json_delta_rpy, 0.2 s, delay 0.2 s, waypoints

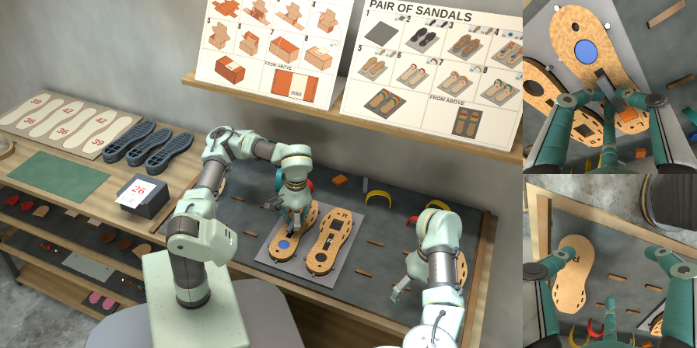R 560 -11 85, 1 2 -100, -60 80 1, 110, tips 0 -63 147, 55 31 147, -55 32 146. L 357 321 68, 1 1 -100, -73 68 0, 17, tips 0 18 146, 13 -9 145, -13 -9 145. Base. Camera 12 -572 1076, 20 73 -65, 96 -29 -2

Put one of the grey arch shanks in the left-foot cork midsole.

{"right": {"position": {"x": 0.1, "y": -0.4, "z": -0.2}, "rotation": {"roll": 0.2, "pitch": 0.0, "yaw": 0.0}, "thumb": {"thumb_x": 0.0, "thumb_y": -0.5, "thumb_z": -0.1}, "index": {"index_x": 0.2, "index_y": 0.2, "index_z": 0.0}, "middle": {"middle_x": 0.6, "middle_y": 0.1, "middle_z": 0.1}}, "left": {"position": {"x": -4.1, "y": -4.9, "z": -2.7}, "rotation": {"roll": -0.9, "pitch": 0.6, "yaw": -0.1}, "grip": 0.02, "thumb": {"thumb_x": 0.0, "thumb_y": -3.4, "thumb_z": -1.2}, "index": {"index_x": -1.6, "index_y": 2.3, "index_z": -0.9}, "middle": {"middle_x": 1.6, "middle_y": 2.4, "middle_z": -0.9}}, "base": {"forward": -0.5, "left": 0.4, "turn_left": 0.0}}
